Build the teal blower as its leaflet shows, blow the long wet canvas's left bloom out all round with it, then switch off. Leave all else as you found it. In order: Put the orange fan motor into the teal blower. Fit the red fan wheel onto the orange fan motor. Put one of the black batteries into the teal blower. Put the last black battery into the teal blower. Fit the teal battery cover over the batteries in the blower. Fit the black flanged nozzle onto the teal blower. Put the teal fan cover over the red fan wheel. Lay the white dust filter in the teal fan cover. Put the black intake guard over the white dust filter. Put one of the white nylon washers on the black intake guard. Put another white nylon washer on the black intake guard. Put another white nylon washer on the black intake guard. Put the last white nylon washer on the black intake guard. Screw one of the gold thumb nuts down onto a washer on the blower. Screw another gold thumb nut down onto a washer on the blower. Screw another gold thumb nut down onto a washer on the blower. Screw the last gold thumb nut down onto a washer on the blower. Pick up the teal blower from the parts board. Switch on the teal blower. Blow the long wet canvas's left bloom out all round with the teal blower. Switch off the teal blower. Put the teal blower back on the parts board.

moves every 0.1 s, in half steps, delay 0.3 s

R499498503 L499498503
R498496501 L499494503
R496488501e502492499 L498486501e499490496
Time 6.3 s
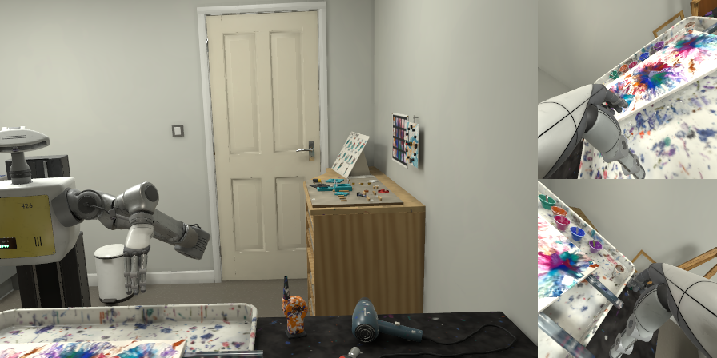C511 R283616491500600500511500401104t509490633i525612635m507613635r489613631e195571539 L406621542500600500489500599104t509510633i525388635m507387635r489387631e428625632

R497476503e502480499 L496476501e499478496
R497466503e502470499 L497466503e499468498
R499458503e504464499 L497458503e501460497
R498450501e504458499 L499448503e502454493
R498452501e504460499 L499450503e500456494
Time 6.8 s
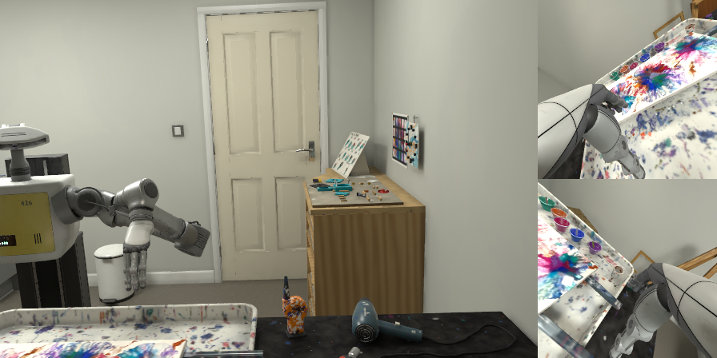C511 R283613491500600500511500401104t509490633i525612635m507613635r489613631e195568539 L406617542500600500489500599104t509510633i525388635m507387635r489387631e428622632

R497454503e502460499 L498454501e499458496
R497454503e502458499 L496454501e499456496
R499454503e504458499 L497454503e499456498
R499456503e504460499 L499454503e499458498
R498456501e504460499 L499456503e499458496
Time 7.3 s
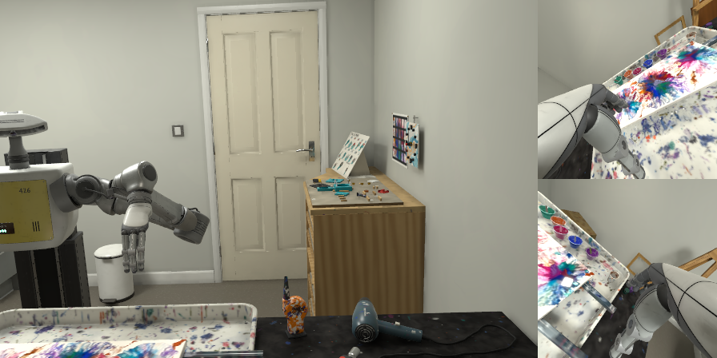C511 R283600491500600500511500401104t509490633i525612635m507613635r489613631e195557540 L406605542500600500489500599104t509510633i525388635m507387635r489387631e429610632

R496456501e502460499 L498456501e499458496
R497454503e502460499 L496454501e499456496
R497454503e504460499 L497454503e499456498
R499456503e504460499 L497454503e499458498
R499454503e504458499 L499454503e501456496
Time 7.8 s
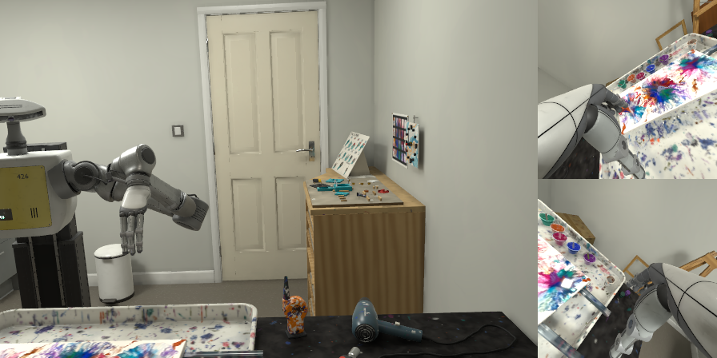C511 R283588491500600500511500401104t509490633i525612635m507613635r489613631e195545540 L406593542500600500489500599104t509510633i525388635m507387635r489387631e429598632

R498458501e504462499 L499458503e499460496
R496460501e502462499 L499458503e499460496
R497458503e502462499 L496456501e499460496
R497456503e504462499 L496456501e499458496
R499456503e504460499 L497456503e499458498
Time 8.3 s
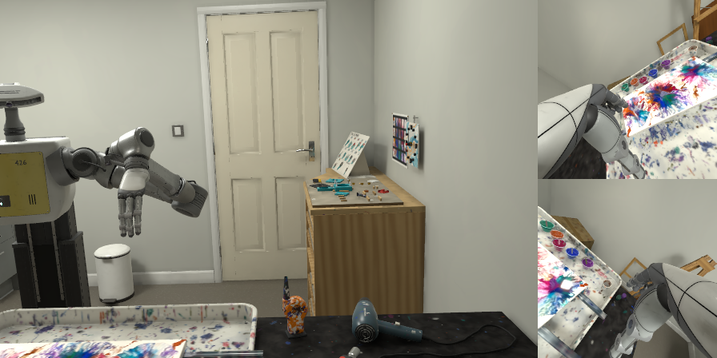C511 R283576491500600500511500401104t509490633i525612635m507613635r489613631e195533540 L406581542500600500489500599104t509510633i525388635m507387635r489387631e429587632

R499458503e504460499 L499458503e499458498
R497466503e501466497 L499464503e497464499
R496476501e501476497 L497476503e497474499
Re504488499 L496486501e497488499
hold
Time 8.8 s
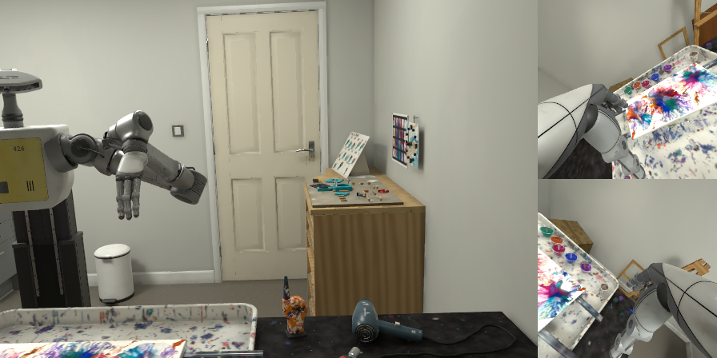C511 R283565491500600500511500401104t509490633i525612635m507613635r489613631e195521539 L406570542500600500489500599104t509510633i525388635m507387635r489387631e429575632

hold
hold
hold
hold
R499496504501502497500 L497496503
R505500509504504492500
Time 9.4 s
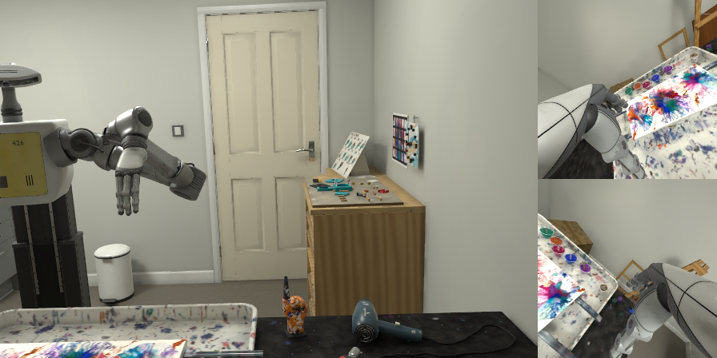C511 R283563491500600500511500401104t509490633i525612635m507613635r489613631e195518539 L406568542500600500489500599104t509510633i525388635m507387635r489387631e428572632

R511504513507506485500
R517508518511510477500e496516499
R520508523518514471500e494516500
R527506529522518465500e491528499
R534504533528522457500e491534499
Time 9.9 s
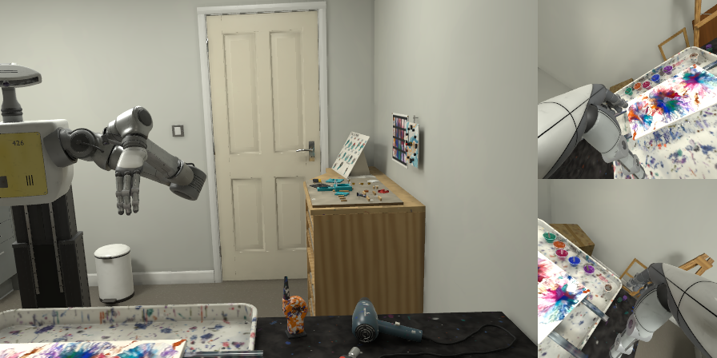C511 R286565493511599505506505400104t509490633i525612635m507613635r489613631e194520539 L406568542500600500489500599104t509510633i525388635m507387635r489387631e428572632

R538500536534526452500e489538499 L497498503
R538494536540532449500e486538503
R538486536546538444500e484544503
R536476532556542441500e480554503
R531464528563546438500e479552507
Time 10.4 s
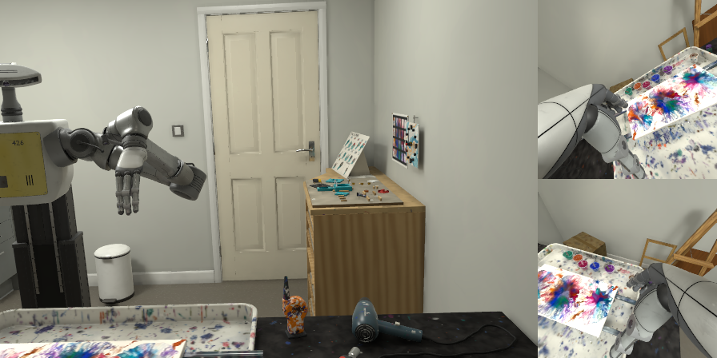C511 R296565501547585523493529405104t509490633i525612635m507613635r489613631e192526539 L406567542500600500489500599104t509510633i525388635m507387635r489387631e428572632

R522458522574552437500e476554510
R515444514583554434500e477554512
R506432506595554432500e475556515
R496416501606552428500e472552518
R487402498613544428500e469546521
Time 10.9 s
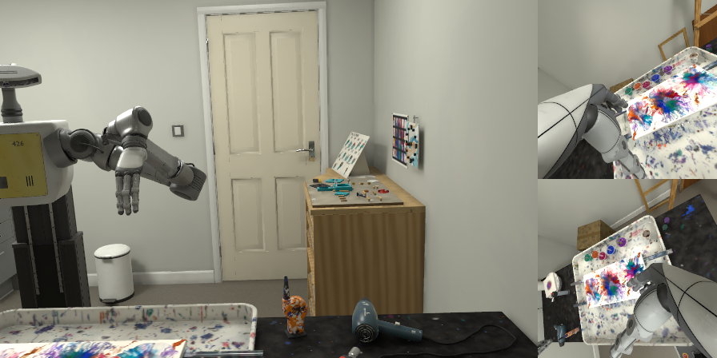C511 R307554508593528525489583445104t509490633i525612635m507613635r489613631e186538541 L406568542500600500489500599104t509510633i525388635m507387635r489387631e428572632

R477398495613536430500e471534520
R468406486611532435500e471526520
R459420472614530438500e471524520
R450442458617528441500e475524519
R443470445623526445500e472524522
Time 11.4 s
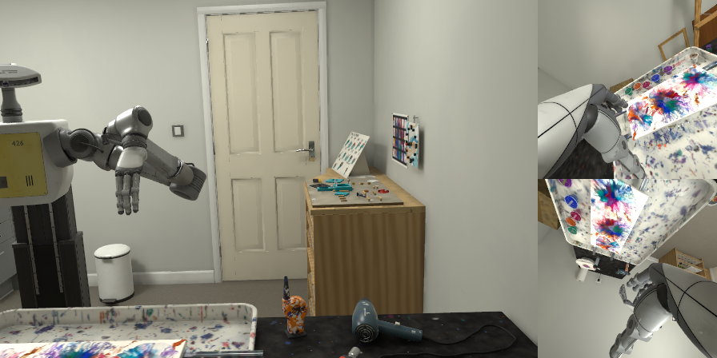C511 R305527505590465473543583536104t509490633i525612635m506613635r489613631e177548546 L406568542500600500489500599104t509510633i525388635m507387635r489387631e428572632

R440498440626526449500e474520522
R440528440628526454500
R442554442627528459500
R445572445625532464500e480504515
R446586453623538471500e481496513
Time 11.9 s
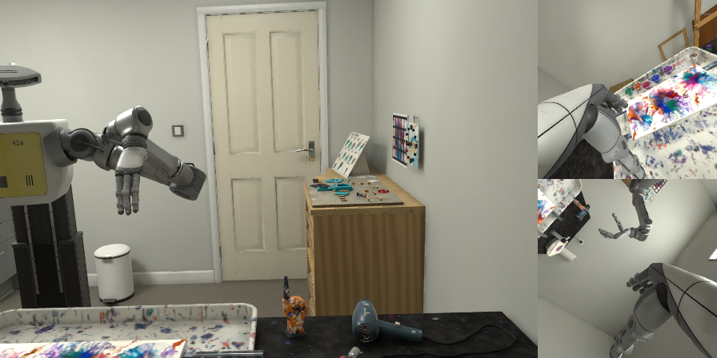C511 R289521487559501419578472556104t509490633i525612635m506613635r489613631e167552553 L406568542500600500489500599104t509510633i525388635m507387635r489387631e428572632

R446600466619542478500
R443606481613546485500
R437602494606550494500
R430592507596550503500e492458501
R427578516584550510500
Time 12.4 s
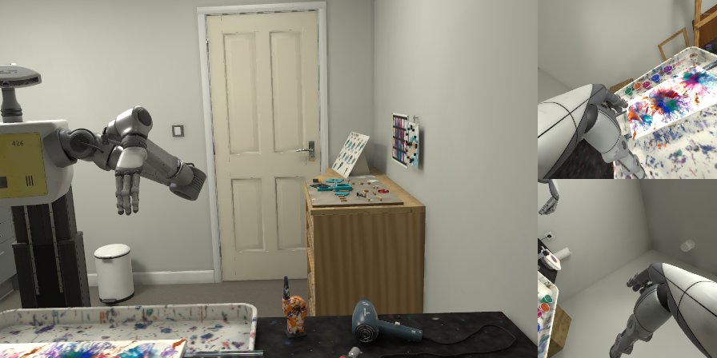C511 R275546477544568441570433475104t509490633i525612635m506613635r489613631e163550556 L406568542500600500489500599104t509510633i525388635m507387635r489387631e428572632

R426562525571548516500
R429548535563544519500
R432538542558542521500
R436528547551538521500
R440520548544532519500
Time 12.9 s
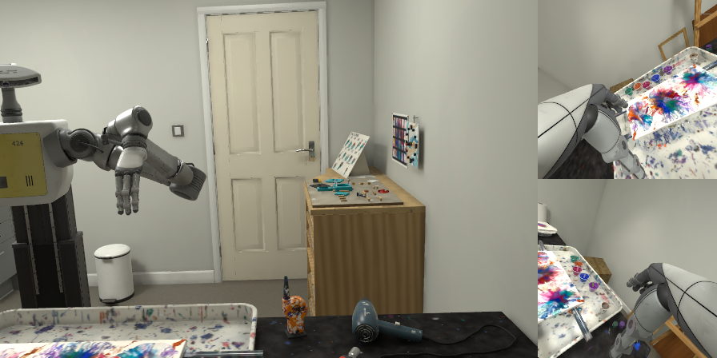C511 R254571483523597499539490408104t509490633i525612635m506613635r489613631e160538557 L406568542500600500489500599104t509510633i525388635m507387635r489387631e428572632

R446512546540528518500
R455504543534524518500
R463502540527518516500
R469500534522514514500
R477498525517510511500
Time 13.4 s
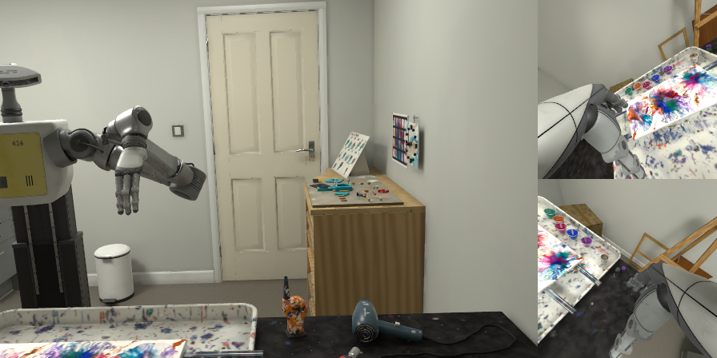C511 R240576496514594531510530405104t509490633i525612635m506613635r489613631e159532558 L406568542500600500489500599104t509510633i525388635m507387635r489387631e428572632

R484496516511506507500
R492496509
hold
R497498503
hold
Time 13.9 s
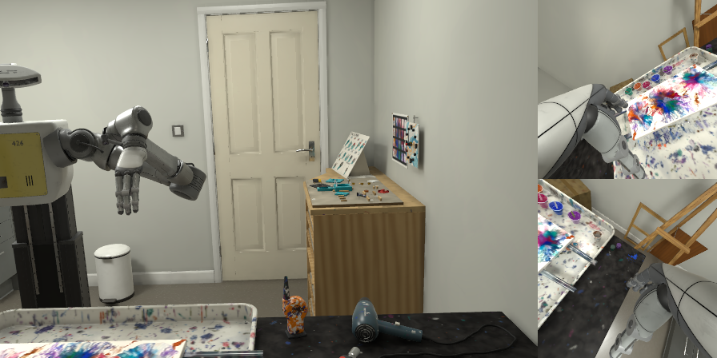C511 R234576503509589545496545411104t509490633i525612635m506613635r489613631e159528558 L406568542500600500489500599104t509510633i525388635m507387635r489387631e428572632

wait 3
R497498503
hold
hold
R499498503
hold
L496498501
L485500494503498501500e506478494
L470504485507496502500e512456485
L452506476514496504500e507458458
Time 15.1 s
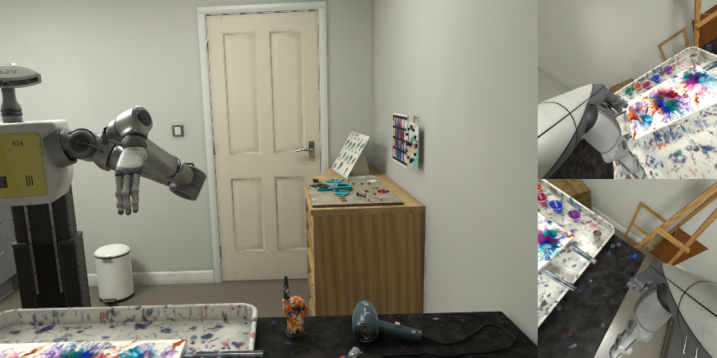C511 R234576503509589545497545411104t509490633i525612635m506613635r489613631e159528559 L406568542500600500489500599104t509510633i525388635m507387635r489387631e428572632

L437508469517494507500e500460437
L425510460517494507500e494454426
L422512457519492506500e491450423
L418512458520492508500e482456415
L419512460520492510500e472468412
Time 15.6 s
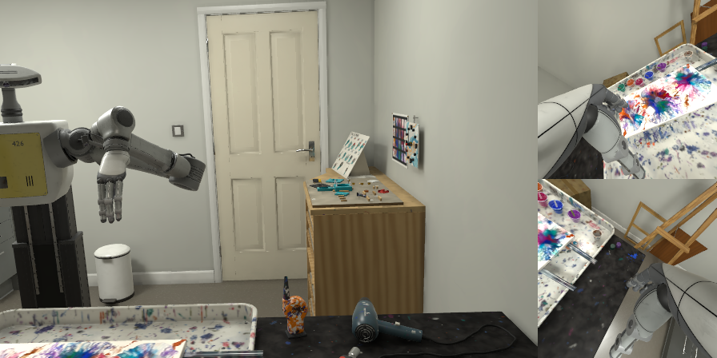C511 R234576503509589545497545411104t509490633i525612635m506613635r489613631e159528559 L394570536496599512485488598104t509510633i525388635m507387635r489387631e430563624

L418512458520492510500e465468410
L420512458520492508500e466460419
L428512463517492507500e462474424
L438508468515492506500e460486433
L452506476510494505500e468486450
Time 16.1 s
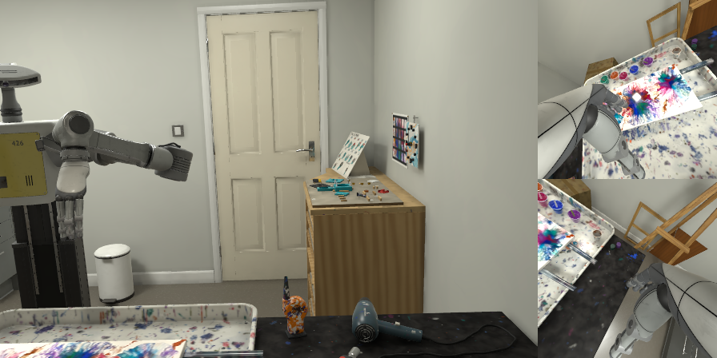C511 R234576503509589545497545411104t509490633i525612635m506613635r489613631e159528559 L372574525488594531479467592104t509510633i525388635m507387635r489387631e424551602

L465504484508498504500e478488467
L481502494503498503500
hold
hold
hold
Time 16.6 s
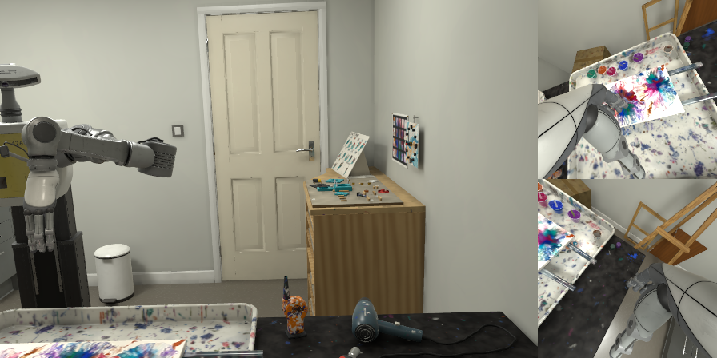C511 R233576503509589545497545411104t509490633i525612635m506613635r489613631e158528559 L358576517482589542476455586104t509510633i525388635m507387635r489387631e416545587

hold
hold
hold
L499496504
hold
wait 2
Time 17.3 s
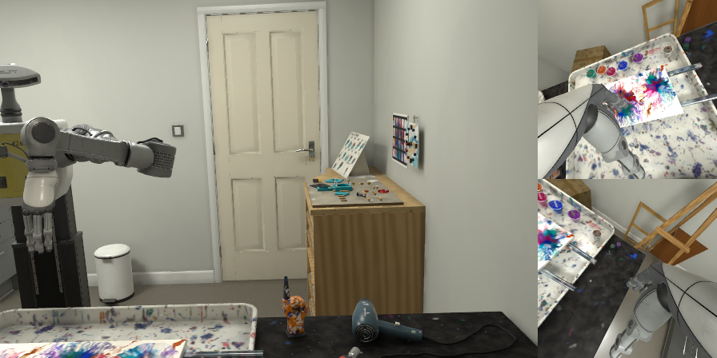C511 R234576503509589545497545411104t509490633i525612635m506613635r489613631e158528559 L358576517481589541476455586104t509510633i525388635m507387635r489387631e416545586

B499502502
B494508508
B486518516
B479528525
B473536532
B467542539
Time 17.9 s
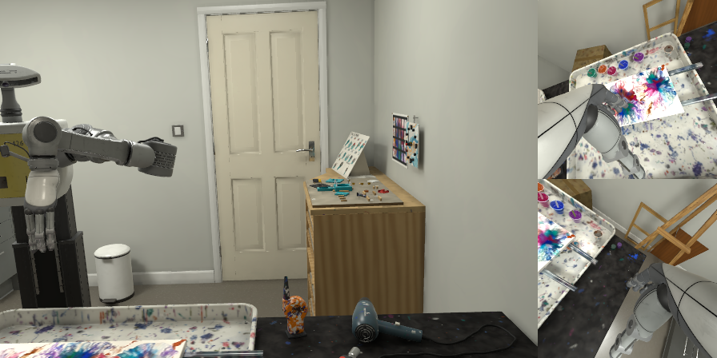C511 R235577503509589545498545411104t509490633i525612635m506613635r489613631e161528559 L360576519481589541475455586104t509510633i525388635m507387635r489387631e418544589

L503500503 B463546543
B461549546
B460549546
B461548545
B464545542
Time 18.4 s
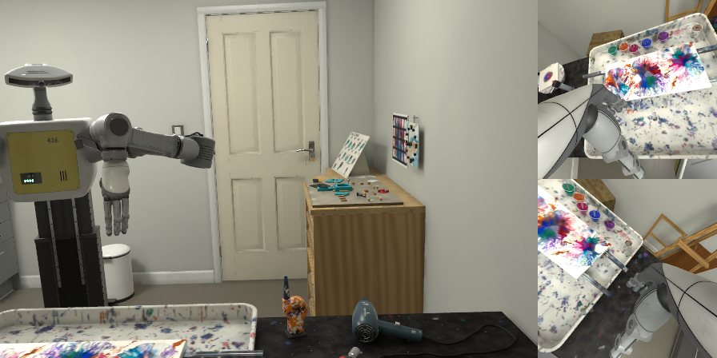C511 R275576518503589546509545411104t509490633i525612635m506613635r489613631e192528563 L396576550476589538464455582104t509510633i525388635m507387635r489387631e443544626

B469540537
B475533531
B481524524
B489515514
B495507506
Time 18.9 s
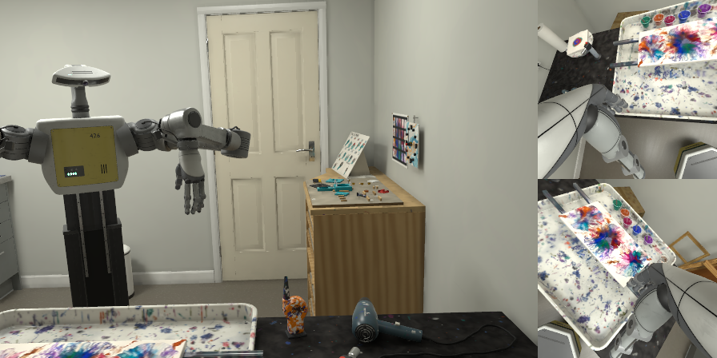C511 R323576546494589545524545414104t509490633i525612635m506613635r489613631e236528576 L437576598469589533451455575104t509510633i525388635m507387635r489387631e471545683

B498508506
B496517514
B492529523
B488540531
B485550538
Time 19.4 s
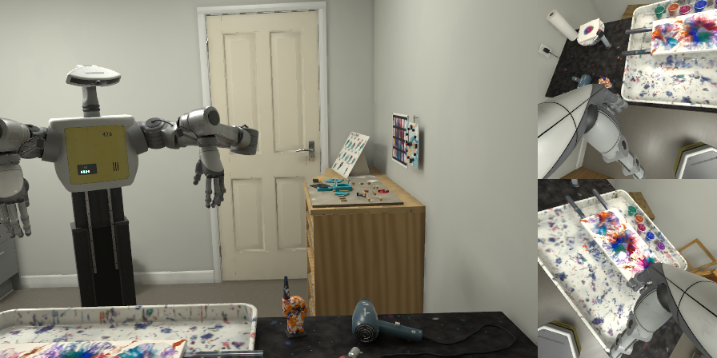C511 R333577552493589545528545415104t509490633i525612635m506613635r489613631e244528578 L444576609468589532447455572104t509510633i525388635m507387635r489387631e475545693

B483556544
B482560547
B481561548
B481560547
B482556545
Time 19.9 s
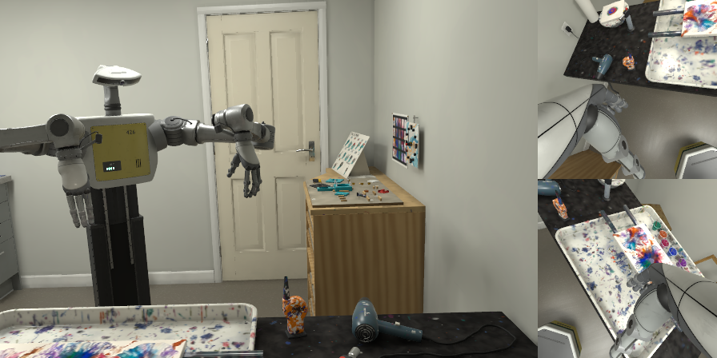C511 R371576573487589544539545420104t509490633i525612635m506613635r489613631e278528586 L475576643464589528439455565104t509510633i525388635m507387635r489387631e493544731

B485550541
B487543535
B490533526
B494522517
B498510508
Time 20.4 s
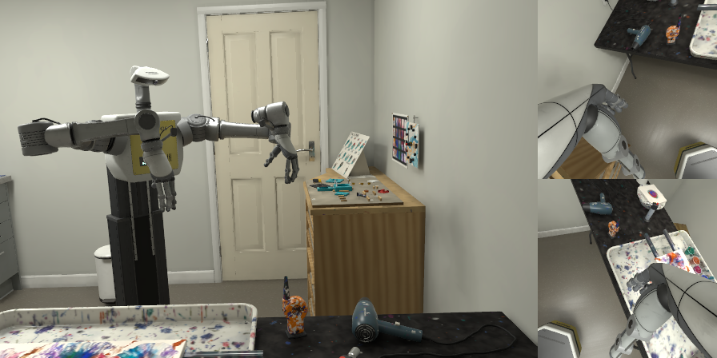C511 R417576607479589541552545427104t509490633i525612635m506613635r489613631e323528605 L507576695460589521429455554104t509510633i525388635m507387635r489387631e510544784

B500507506
B501514510
B502526518
B503538527
B504548535
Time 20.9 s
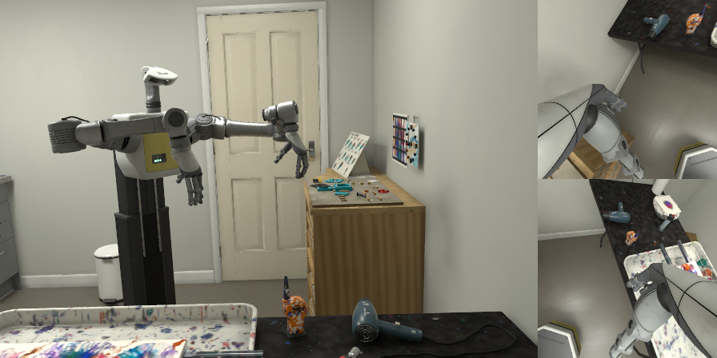C511 R432576620477589540556545431104t509490633i525612635m506613635r489613631e339528613 L516576713459589519425455549104t509510633i525388635m507387635r489387631e514545802

B504555540
B504560543
B504563545
B503563546
B503561545
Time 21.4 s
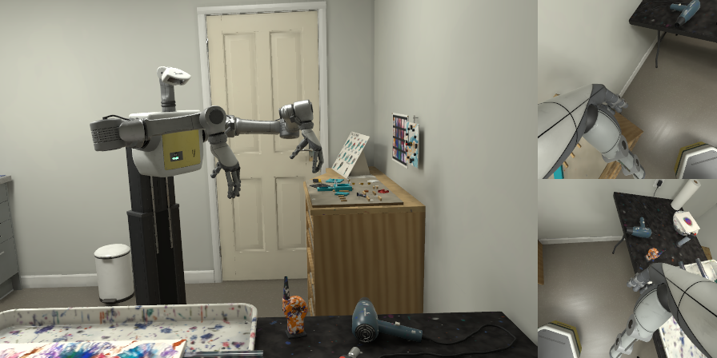C511 R469576649472589536564545438104t509490633i525612635m506613635r489613631e381528632 L540576751456589513420455539104t509510633i525388635m507387635r489387631e528545845

B503557542
B504550537
B503542530
B502532523
B502520514
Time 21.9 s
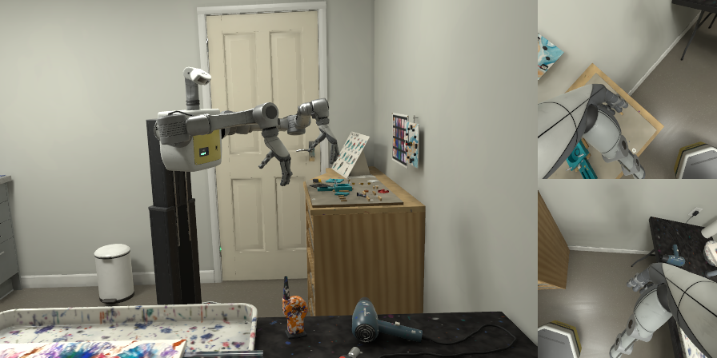C511 R509576692467589531574545450104t509490633i525612635m506613635r489613631e425528659 L563576805455589506414455526104t509510633i525388635m507387635r489387631e535544894

B501508507
B503506506
B507514512
B513527520
B517538528
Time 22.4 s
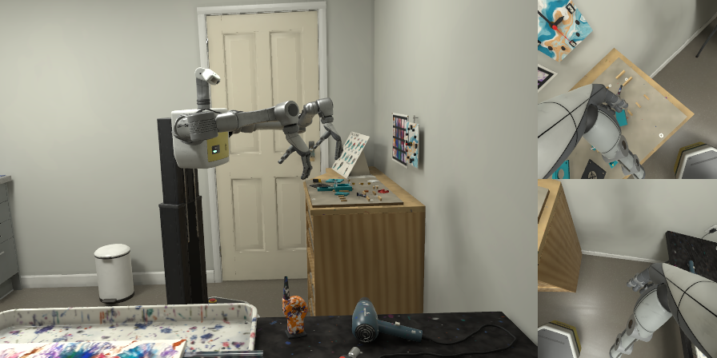C511 R522576709465589529577545454104t509490633i525612635m506613635r489613631e437528669 L569576826455589503413455520104t509510633i525388635m507387635r489387631e536544908

B521546535
B524552541
B525556543
B525558544
B525558545
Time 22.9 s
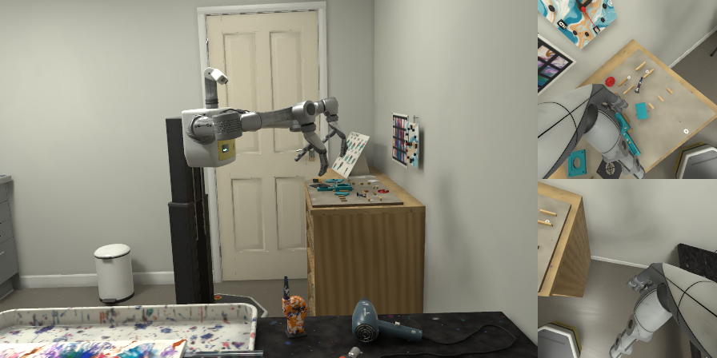C511 R545576731462589526580545461104t509490633i525612635m506613635r489613631e464528685 L581576851455589499412455512104t509510633i525388635m507387635r489387631e540545932

B524554543
B522550539
B520543534
B516534527
B511524519
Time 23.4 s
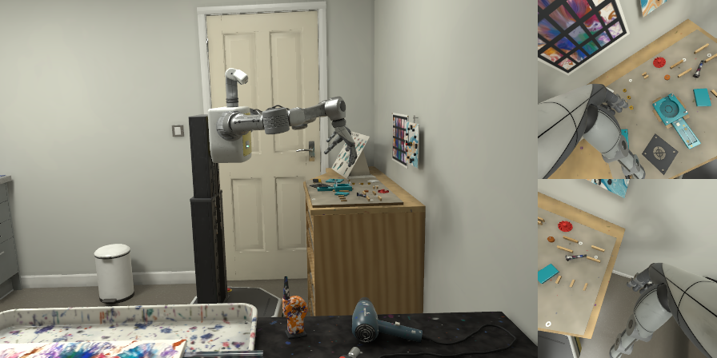C511 R581576780459589519586545475104t509490633i525612635m506613635r489613631e508528721 L597576905455589492411455498104t509510633i525388635m507387635r489387631e544544977

B506513510
hold
hold
hold
hold
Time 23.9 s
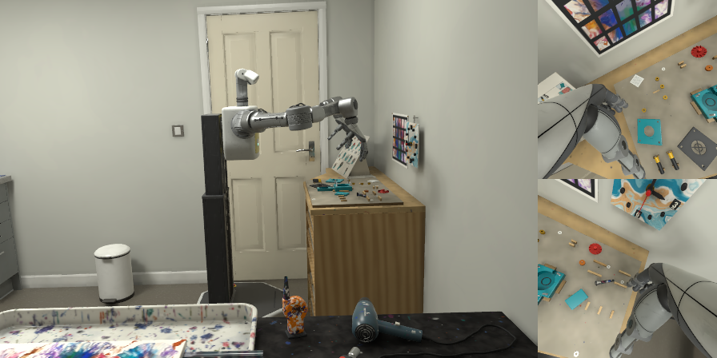C511 R597576810457589515587545483104t509490633i525612635m506613635r489613631e530528743 L602576935456589487411455490104t509510633i525388635m507387635r489387631e543544999

hold
hold
hold
hold
hold
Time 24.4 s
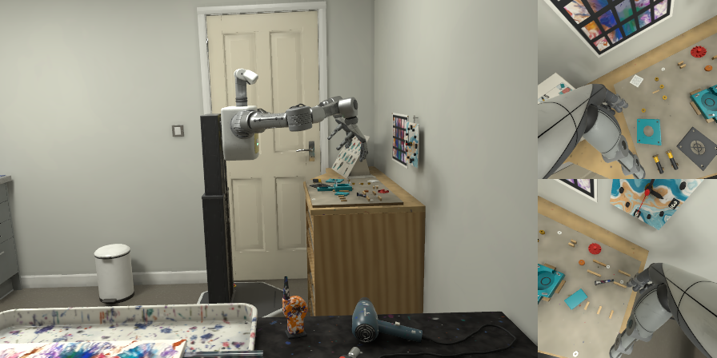C511 R597576808457589516588545483104t509490633i525612635m506613635r489613631e530528743 L602576934456589488411455489104t509510633i525388635m507387635r489387631e542545999

hold
Rm500499500
Ri497500500m499484499r500491501
Ri494500500m498457486r499460495
Ri493500500m500441462r500434467
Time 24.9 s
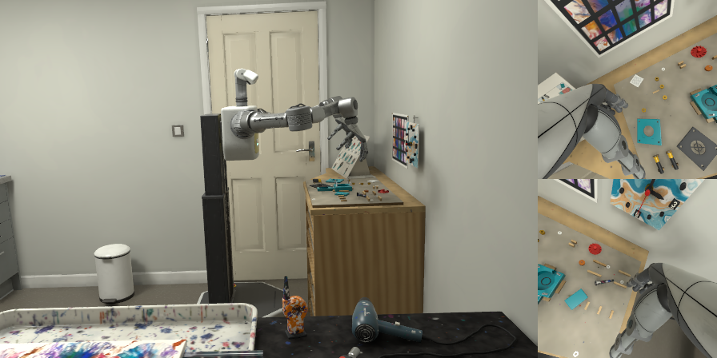C511 R597576808457589516588545483104t509490633i525612635m506613635r489613631e530528743 L602576934456589488411455489104t509510633i525388635m507387635r489387631e542545999

Ri494500499m501453449r500443446
Rm502478460r502472451
Rm501495481r501494474
Rm500499494r501500490
Rr500500494
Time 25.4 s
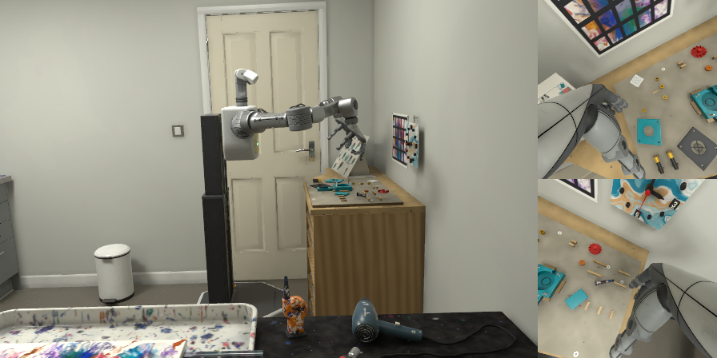C511 R597576809457589516588545483073t509490633i517610635m506549591r489544590e530528743 L602576934456589488411455489104t509510633i525388635m507387635r489387631e542545999

R503504508499496498500t501505501i500499500r500501496
R511516520500492494500t501509501i500496500
R520532533501484489500t502511501i500494500
R531548547501478483500t502510500i500496499
R539558559499472479500t502509500i500499498
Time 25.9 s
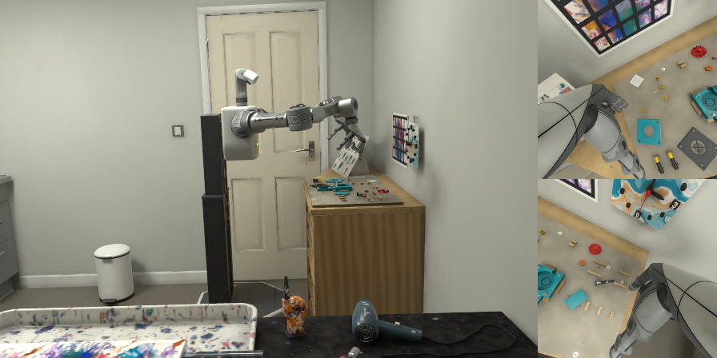C511 R597577809457589515588545484070t509491633i516607636m506547580r489543572e531528743 L602576934456589488411455489104t509510633i525388635m507387635r489387631e542545999

R542566568500468477500t502509500
R545570571502466476500t502510500i500497499
R545574571502466474500t502510500i500493500
R547574571501466472500t502509500i500490500
R545574571502466474500t502509500i500490500e530558551
